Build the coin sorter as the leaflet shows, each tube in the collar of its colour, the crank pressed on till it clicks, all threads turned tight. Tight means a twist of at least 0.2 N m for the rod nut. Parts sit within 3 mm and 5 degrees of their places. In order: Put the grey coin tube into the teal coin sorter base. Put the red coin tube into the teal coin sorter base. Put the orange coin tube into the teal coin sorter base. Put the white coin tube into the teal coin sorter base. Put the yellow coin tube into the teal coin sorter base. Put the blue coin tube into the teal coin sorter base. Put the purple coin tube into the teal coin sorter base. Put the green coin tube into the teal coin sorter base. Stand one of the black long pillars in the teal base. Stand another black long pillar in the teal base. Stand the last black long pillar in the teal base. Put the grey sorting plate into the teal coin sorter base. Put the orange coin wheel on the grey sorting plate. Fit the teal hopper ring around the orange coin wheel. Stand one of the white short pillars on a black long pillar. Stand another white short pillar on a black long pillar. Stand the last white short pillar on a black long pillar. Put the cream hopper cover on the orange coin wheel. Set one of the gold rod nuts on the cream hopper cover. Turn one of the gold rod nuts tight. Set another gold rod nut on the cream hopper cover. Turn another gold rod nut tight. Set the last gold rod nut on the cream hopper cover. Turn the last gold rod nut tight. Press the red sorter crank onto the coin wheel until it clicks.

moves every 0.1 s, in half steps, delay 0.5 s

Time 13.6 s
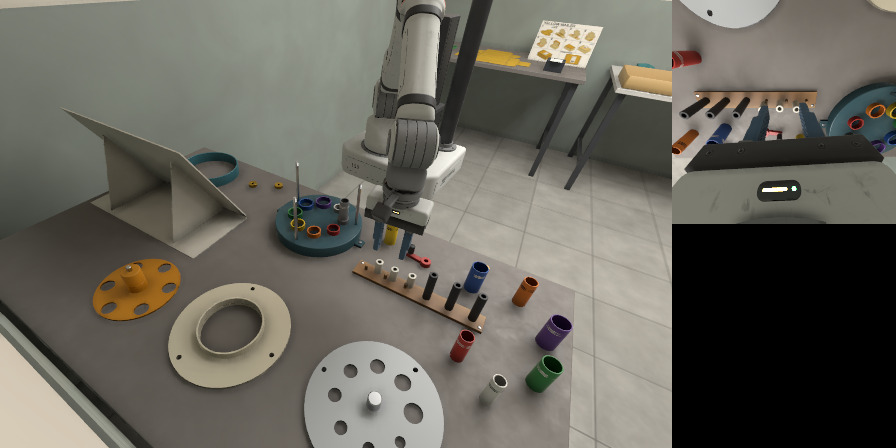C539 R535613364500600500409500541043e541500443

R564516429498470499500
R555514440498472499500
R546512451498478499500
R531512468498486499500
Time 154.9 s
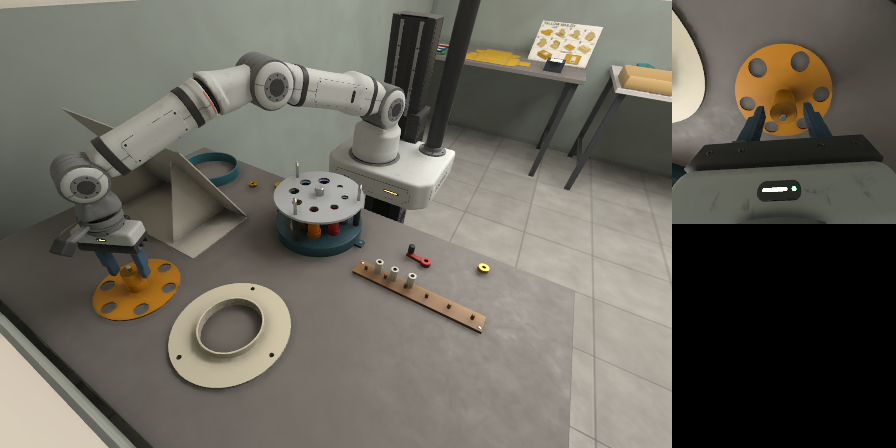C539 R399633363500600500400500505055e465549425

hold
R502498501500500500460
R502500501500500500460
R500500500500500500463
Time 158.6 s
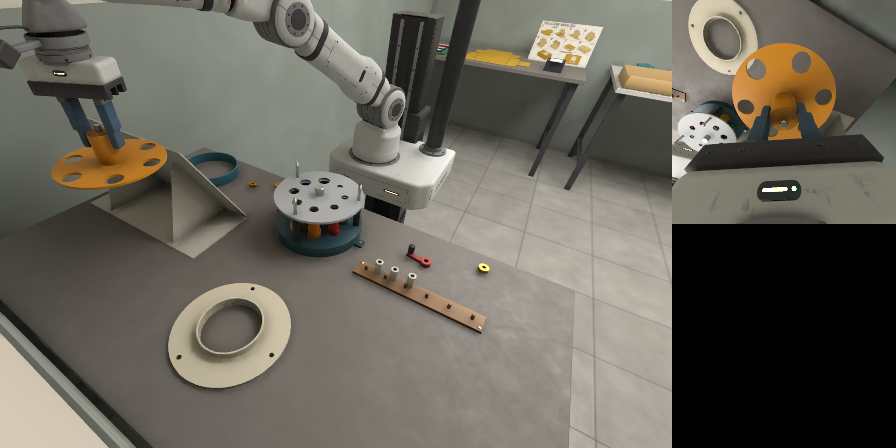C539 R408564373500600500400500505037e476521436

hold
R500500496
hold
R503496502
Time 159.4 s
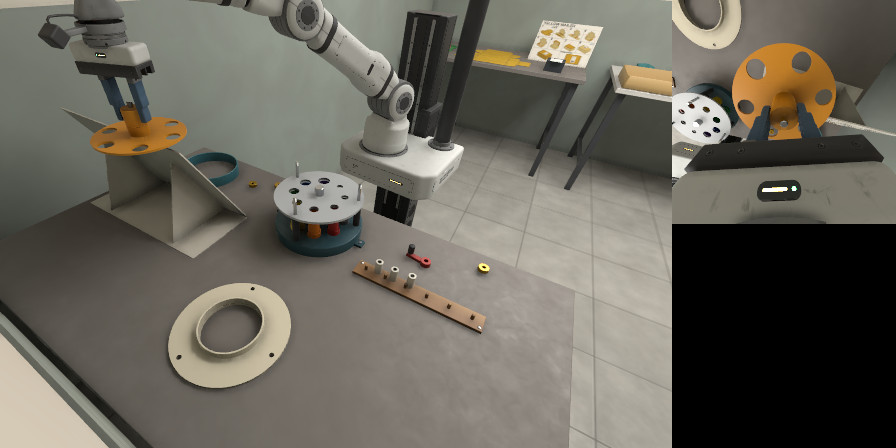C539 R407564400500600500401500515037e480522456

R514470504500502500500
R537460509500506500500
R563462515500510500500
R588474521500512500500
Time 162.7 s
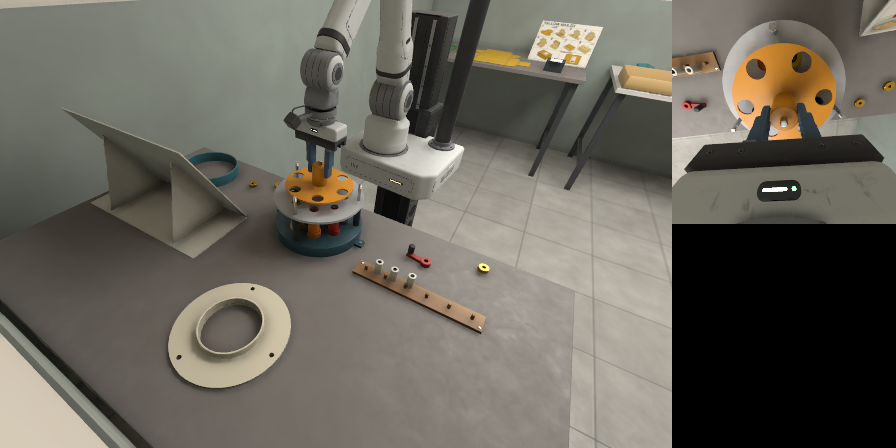C539 R495601421499600499417500556037e532482484

R500510500
R502508501
R502508501
R500510500
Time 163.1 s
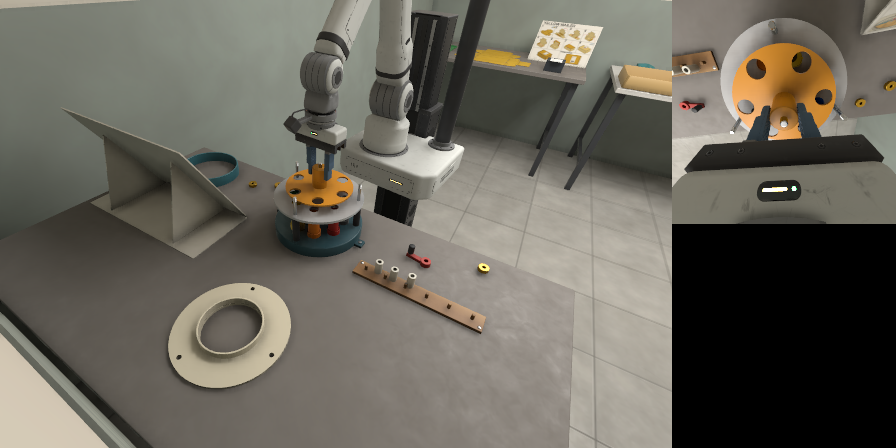C539 R495603421500600500417500556037e532483482

R500510500
R500508500
R500508500
R500508500
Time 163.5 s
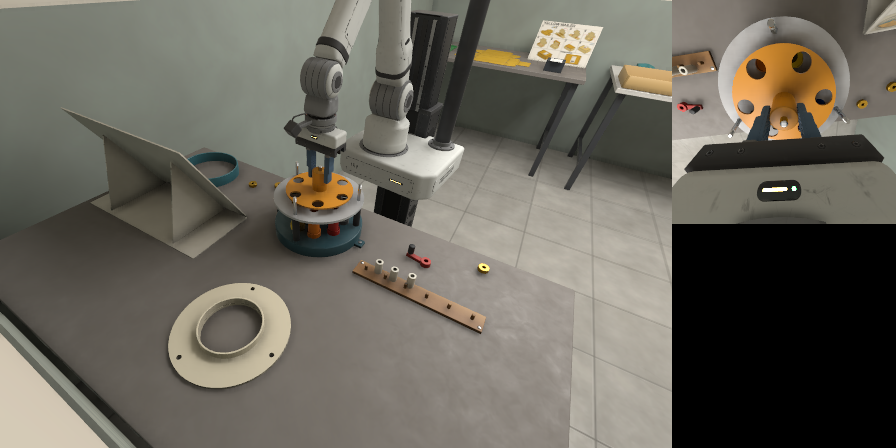C539 R495605421500600500417500556037e531483481

R500506500
hold
hold
R500502500500500500510
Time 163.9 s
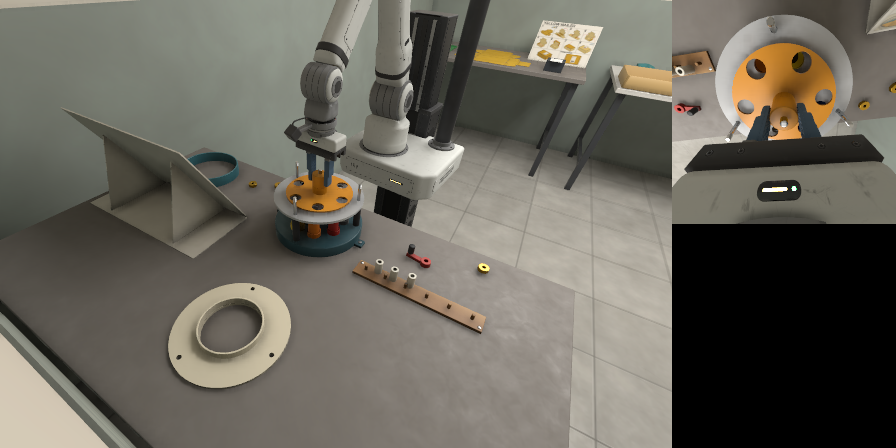C539 R495607421500600500417500556037e530484480

R499502502500500500507
hold
hold
R500492500
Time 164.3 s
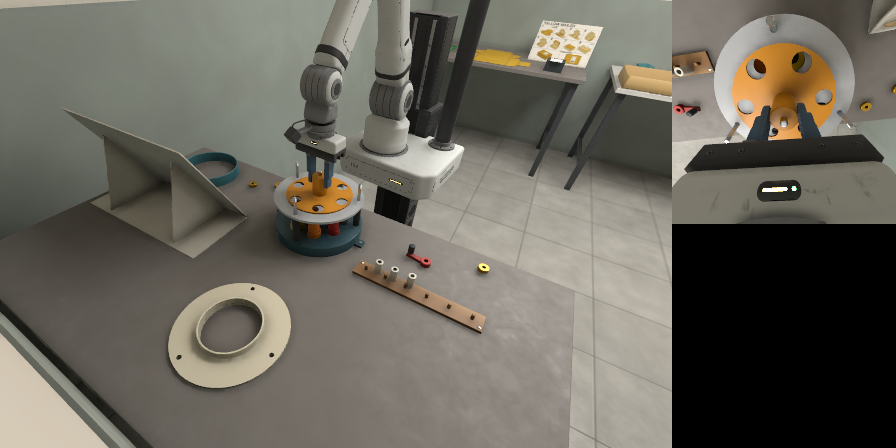C539 R495608421500600500417500556037e530484479

R500476500
R497454501
R491434506
R471430520500502500477
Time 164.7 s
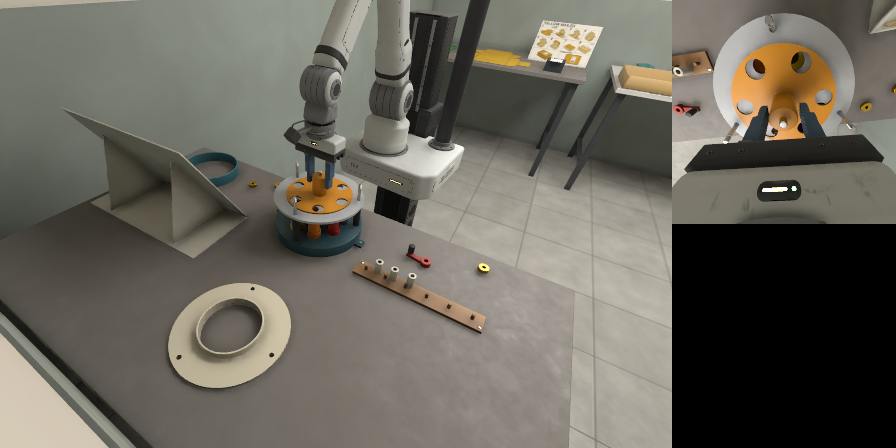C539 R495608421500600500417500556044e529484479

R446440539
R423464554
R412494559502502501500
R410520560
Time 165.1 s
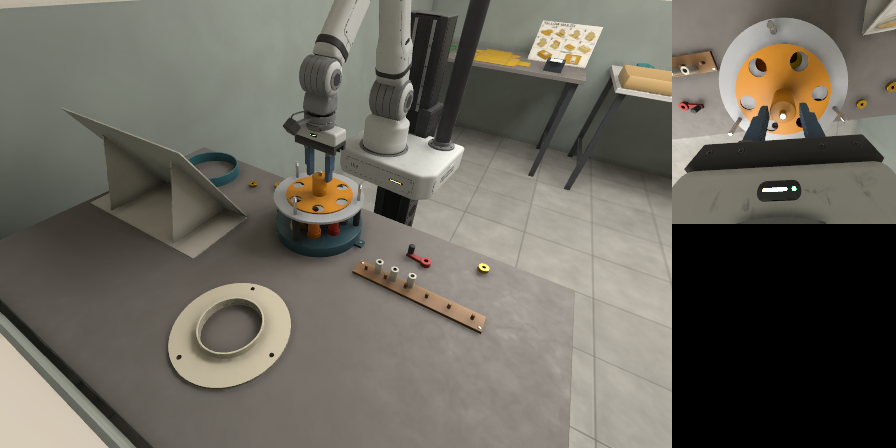C539 R495602421500600500417500556044e531483482

R411538558502502501500
R412548559500502500500
R415552558500502500500
R416554557
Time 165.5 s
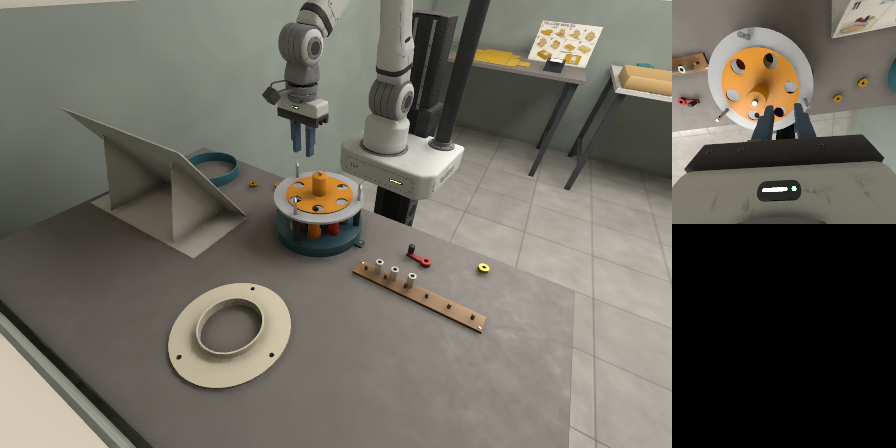C539 R484591429500600499417501557028e533481490

R416554557502502501500
R416554557
R413552557
R413552557
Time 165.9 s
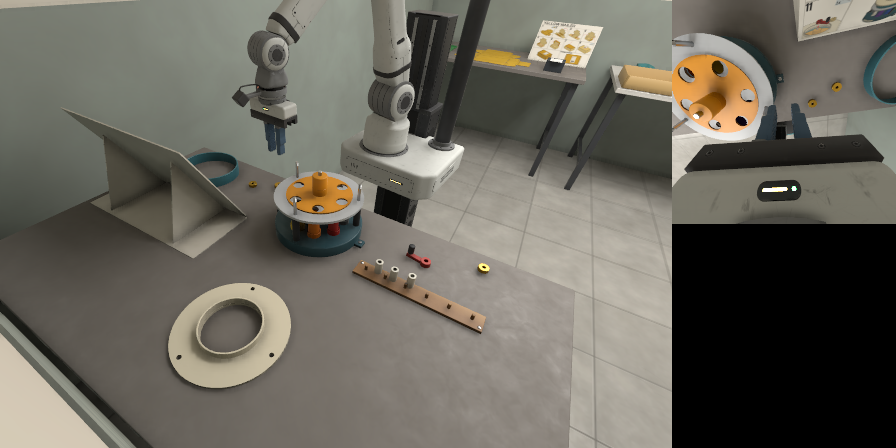C539 R464599442501600499419501558021e524483488

R415554558502502501500
R420554554
R425554550499502502500
R435554542499502502500
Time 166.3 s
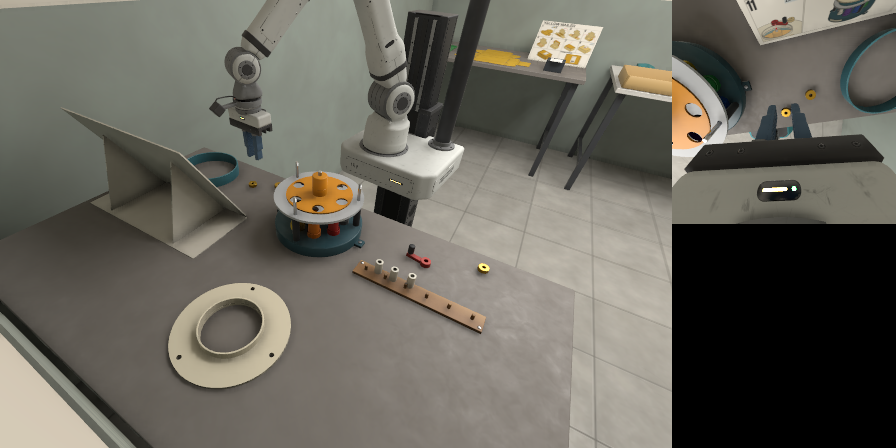C539 R446610454501600500419501559021e510488486

R450552533
R470544519
R488532509
R498520503
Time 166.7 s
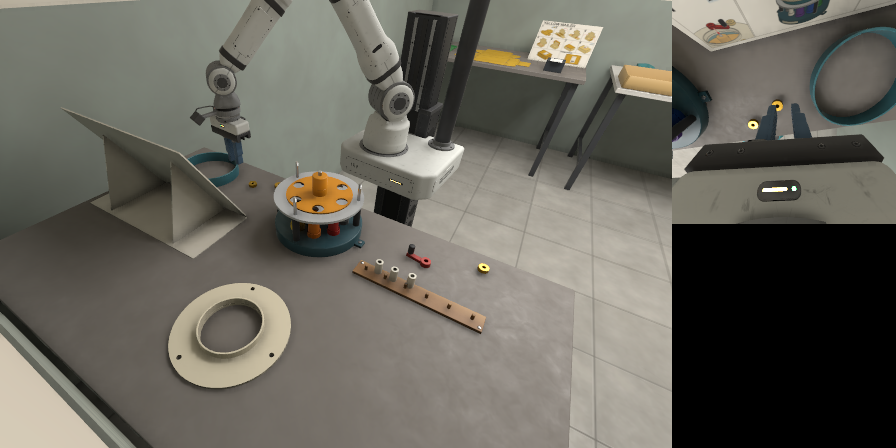C539 R429621466501600500420500560021e494496487

R500510500
hold
hold
hold
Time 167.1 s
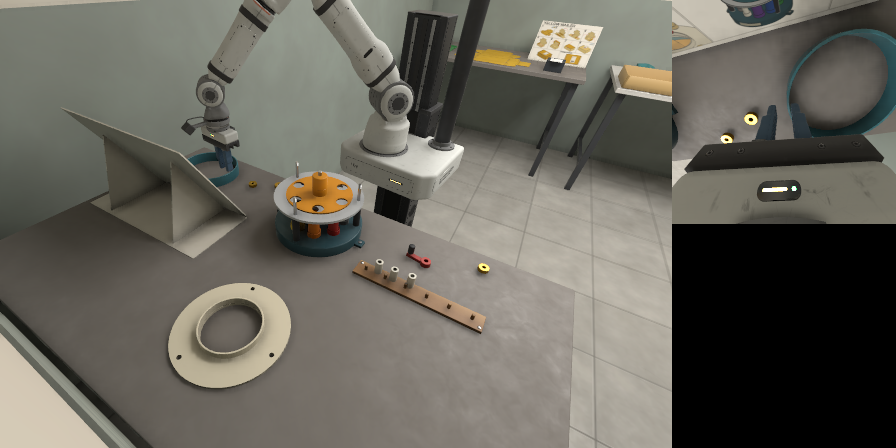C539 R420630471500600500420501560021e482504489

hold
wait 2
R499502502
R498504503
R498508503
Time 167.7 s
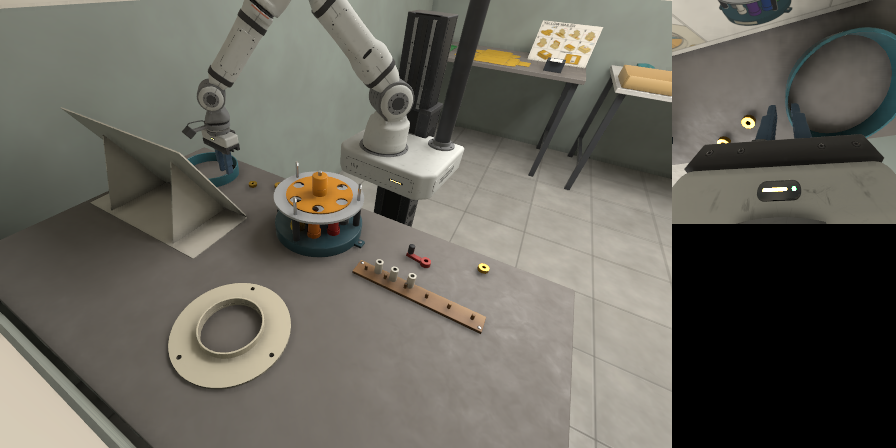C539 R419633472500600500420500560021e481505488

R498508503
R498510503
R499510502
R500510500
R500508500
R500510500
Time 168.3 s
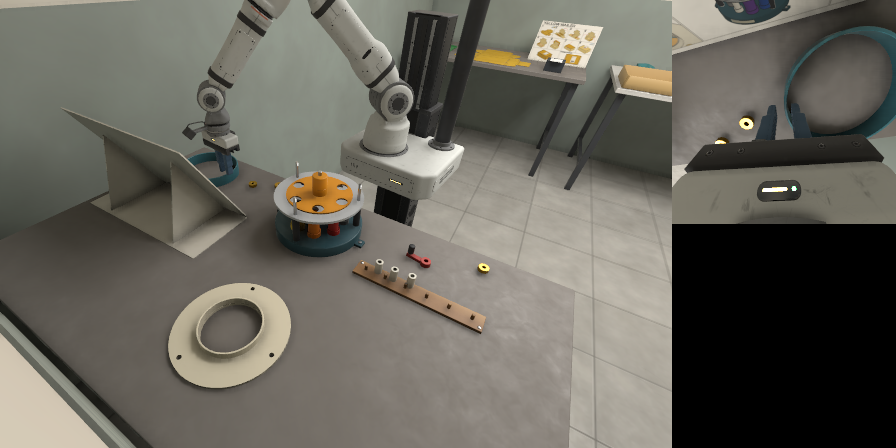C539 R419634472500600500420500560021e480506488

R500510500
R500510500
R500510500
R500510500
